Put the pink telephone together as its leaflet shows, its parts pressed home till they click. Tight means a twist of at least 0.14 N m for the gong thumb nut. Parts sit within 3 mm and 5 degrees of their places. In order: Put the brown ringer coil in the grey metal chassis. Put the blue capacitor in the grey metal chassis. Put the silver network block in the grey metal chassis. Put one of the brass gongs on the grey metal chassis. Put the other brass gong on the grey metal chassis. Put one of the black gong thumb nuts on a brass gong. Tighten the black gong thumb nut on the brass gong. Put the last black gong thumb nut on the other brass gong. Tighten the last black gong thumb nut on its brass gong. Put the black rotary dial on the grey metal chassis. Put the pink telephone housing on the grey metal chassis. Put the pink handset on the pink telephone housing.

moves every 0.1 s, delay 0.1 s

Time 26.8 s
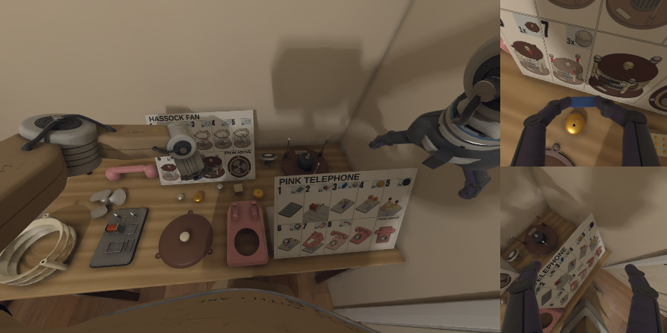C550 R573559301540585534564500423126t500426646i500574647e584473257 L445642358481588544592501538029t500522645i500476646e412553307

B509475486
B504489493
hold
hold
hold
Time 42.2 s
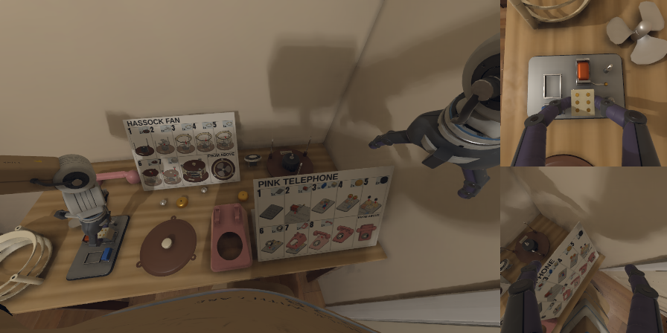C550 R573559301541585534564500423126t500426646i500574647e588474258 L374651304462592495487500599026t500521644i500478645e373546285

L501505499
L501505499
L501505499
L501505499
L501508499e502509500
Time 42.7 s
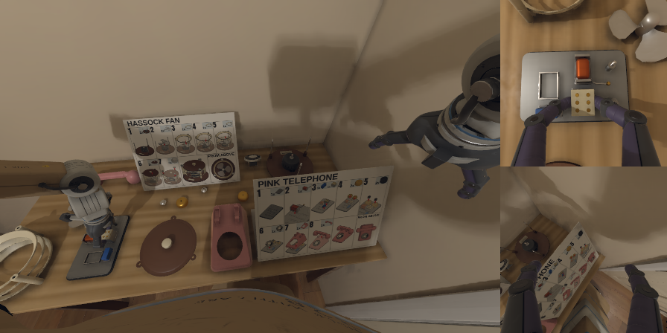C550 R573559301541585534564500423126t500426646i500574647e588474258 L374654304462592496487500599026t500521644i500478645e374549285

L501510499e502512499
L501510499t500465480i500550467
hold
hold
hold
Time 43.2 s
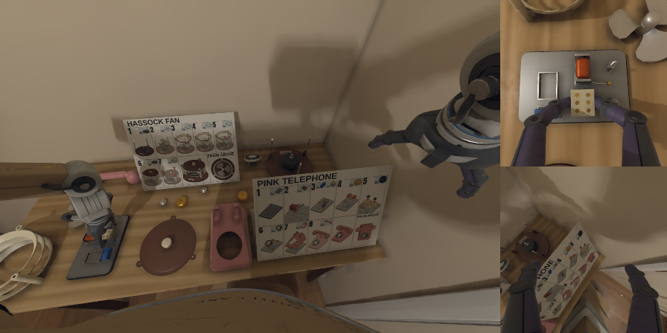C550 R573559302541585534564500423126t500426646i500574647e587474259 L374655305462592496487500599026t500520644i500478645e373550285

L501503498t500481492i500530488
L501497498t500501500i500501500
L501496499t500502500i500499500
Lt500503500i500497500
Lt500503500
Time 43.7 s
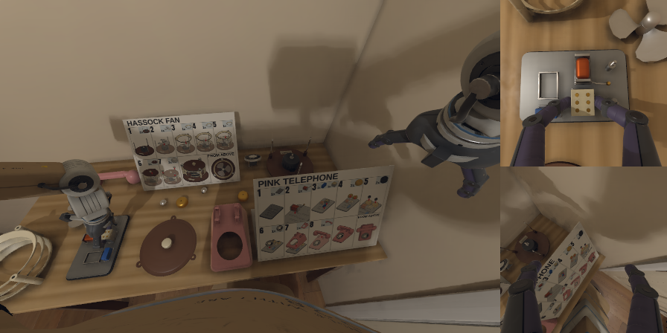C550 R573559302541585534564500423126t500426646i500574647e588474258 L375654304463593495487500599031t500523644i500475645e374550284

L501498498t500502500i500499500
hold
hold
L500498498t500502501i500498501
L500498498t500504502
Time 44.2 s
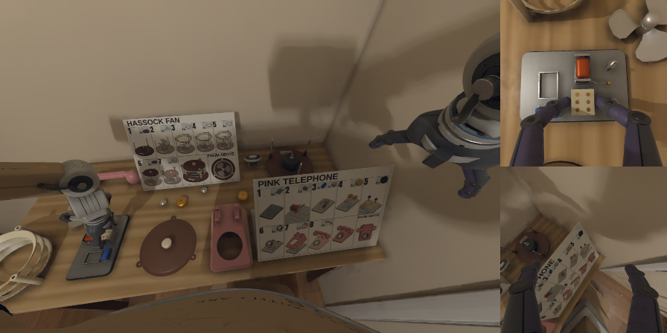C550 R573559301541585534564500423126t500426646i500574647e588474258 L375654304463593496487500599035t500525644i500474645e373550284

Li500498501
Lt500503501i500498500
hold
Li500499500
L500494499
L500486499
L501479499
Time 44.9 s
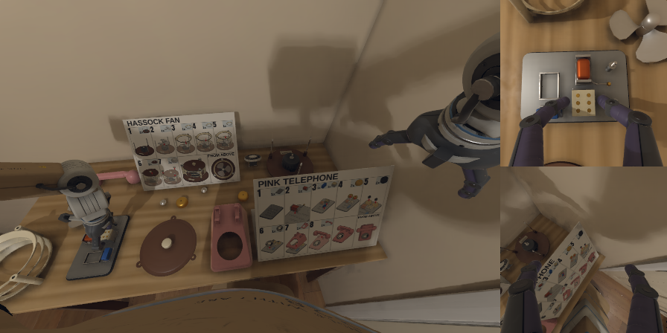C550 R573559301541585534564500423126t500426646i500574647e588474258 L374654304463593496487500599042t500530646i500471646e373549283

L501476499
L501480499
L501489499
hold
hold
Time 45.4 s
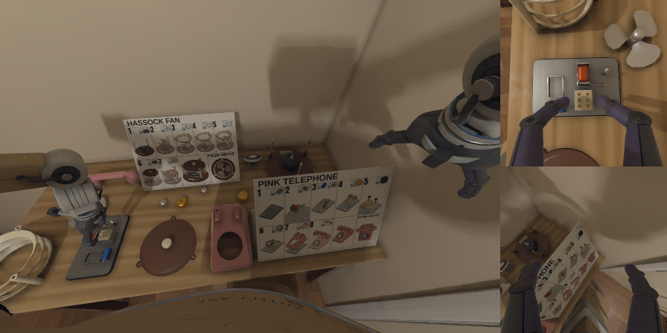C550 R573559301541585534564500423126t500426646i500574647e588474258 L374645304463593496487499599042t500530646i500471646e370545281

Lt500501500
Lt500507502i500493502
Lt500521504i500479504
Lt500534502i500465502
Lt500537498i500463498
Li500474496
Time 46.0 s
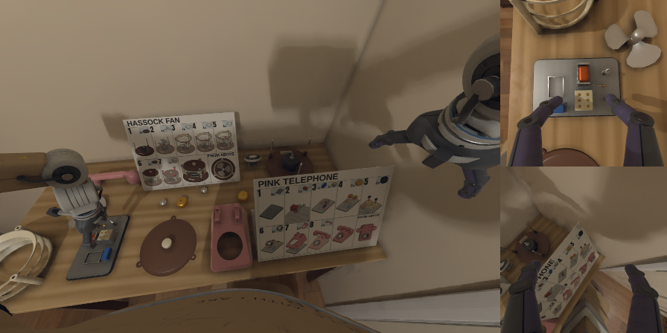C550 R573559301541585534564500423126t500426646i500574647e588474258 L374645304463593496487500599080t500549650i500452650e370545281

Li500486497
hold
hold
L509499504500503500500t500495500i500506500
L518500510500507501500t500487500i500512500
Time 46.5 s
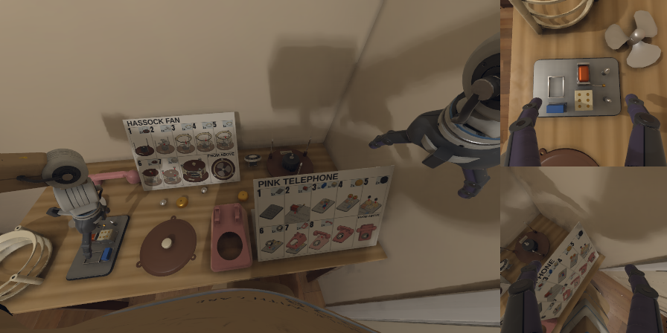C550 R573559301541585534564500423126t500426646i500574647e588474258 L374645304463593496487500599126t500574646i500426647e370545281

L527500516500512502500i500511500
L532501520500517502500t500490499i500510499
L539501524500524502500t500494499i500511499
L543502527500530502500t500495500i500511500
L545502527501533503500t500495500i500512500e531504525
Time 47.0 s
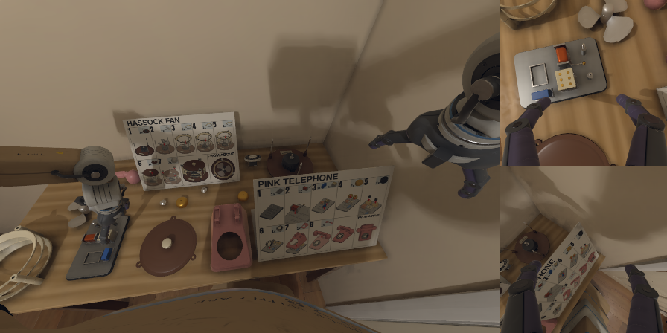C550 R573559301541585534564500423126t500426646i500574647e588474258 L388646313460592505513500599100t500559646i500442647e380547292

L544503527502534503500t500494500i500513497e530503522
L543502526502534503500t500493500i500512494
L542502526502534502500t500492500i500513487
L541501526502532502500t500492499i500505493
L537502524503527501500t500492496i500504493
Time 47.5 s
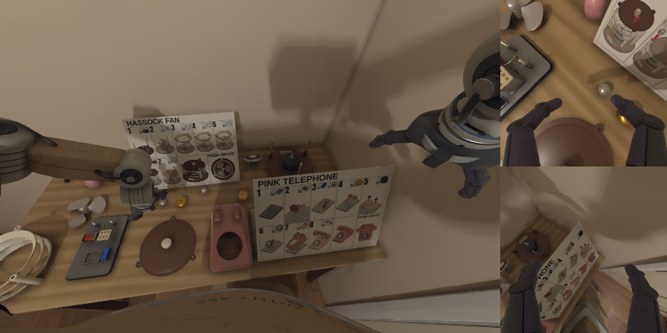C550 R573559301541585534564500423126t500426646i500574647e587473257 L410648328466589529567501575071t500550646i500462641e394549302

L533503521503522501500t500492493i500503495
L528504518502517500500t500491489
L521506513501512500500t500495493
L515509509501509500500t500497495
L508509504t500499497
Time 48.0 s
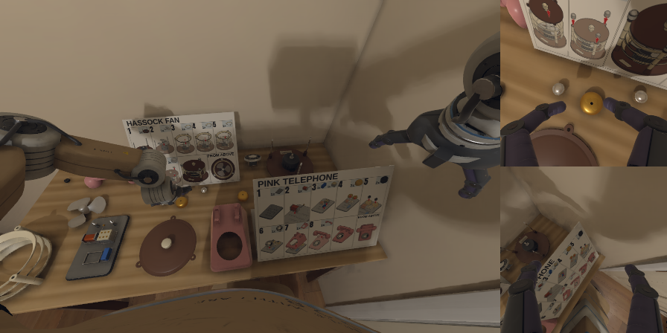C550 R573559301541585534564500423126t500426646i500574647e587473257 L426651339478588542589501546052t500536636i500468632e401551305

L503508501501503499500t500497497
L501504499t500496499i500503499
Lt500494501i500511497
Lt500500499i500499500
Lt500501498i500497501
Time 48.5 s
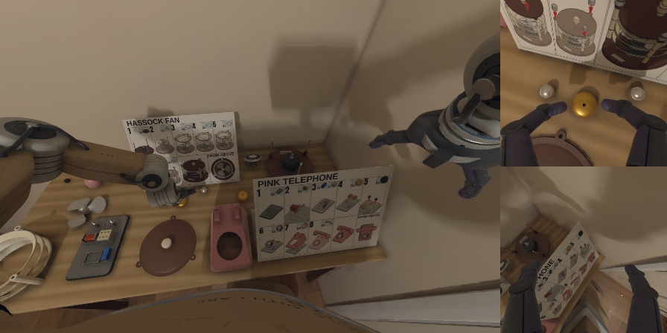C550 R573559301541585534564500423126t500426646i500574647e588473257 L428654340480588544591500541045t500532633i500471631e402553305

L500500499
L500508499
L500515499
L500518499
L501517499t500496499i500504499
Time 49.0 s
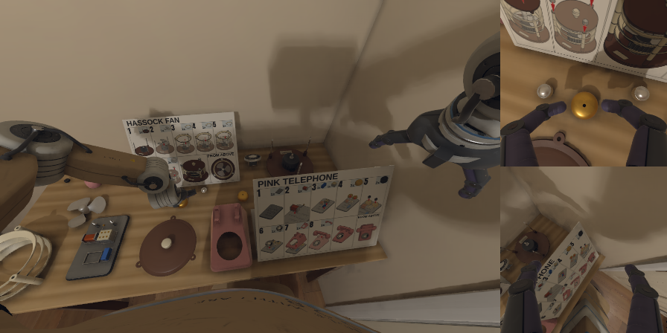C550 R573559301541585534564500423126t500426646i500574647e587473258 L428658340480588544591500541048t500533631i500468631e403556305

L501512499
L500508499t500496499
Lt500494500i500505500
Lt500496499i500505499
Lt500493498i500510497
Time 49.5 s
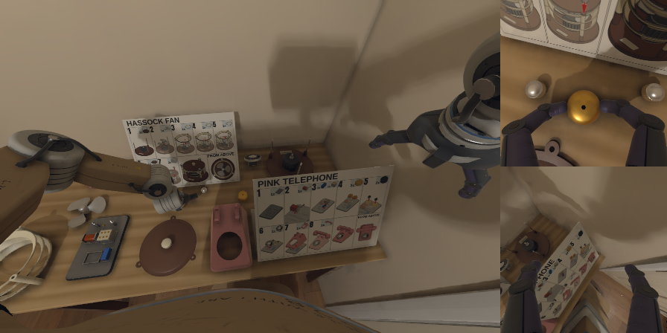C550 R573559301541585534564500423126t500426646i500574647e587473258 L428664340480588544591500541042t500529630i500471631e405559304

Lt500491496i500514494
L500498498
L499489498500499501500i500513495
L497478498
L486469494500497500500
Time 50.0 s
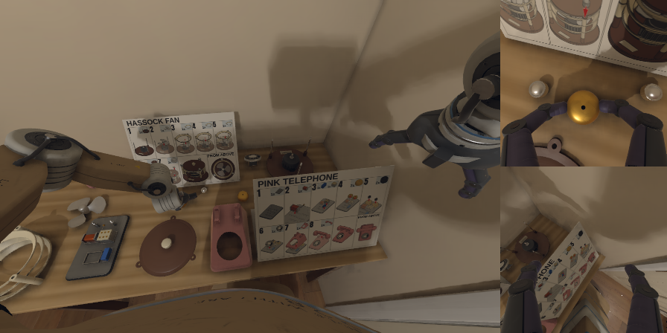C550 R573559301541585534564500423126t500426646i500574647e588473257 L428661340480588544591500542040t500528630i500472630e404559304

L472467489500495500500
L456474483500493500500
L446485479500492500500
L440490477500490500500e452495464
L439492477500489501500e452496460
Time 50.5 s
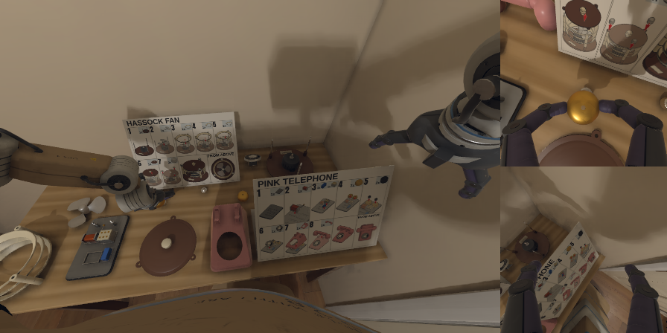C550 R573559301541585534564500423126t500426646i500574647e588474257 L408650333476588542586500551040t500528630i500472630e388549298

L439492477500489501500e459492459
L439492477500489500500e462492454
L443492478500490500500e468493454
L444493478500491500500
L450493480500493500500
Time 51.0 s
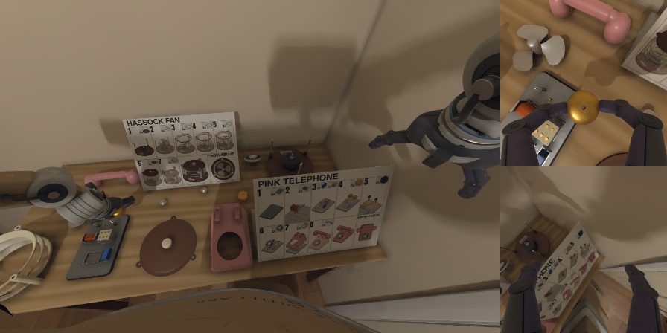C550 R573559301541585534564500423126t500426646i500574647e588474258 L377647322468588536575500566040t500528630i500472630e367546275

L457495483500494501500
L467499487501496501500
L475504490501497500500
L486508493
L494509496500499500500
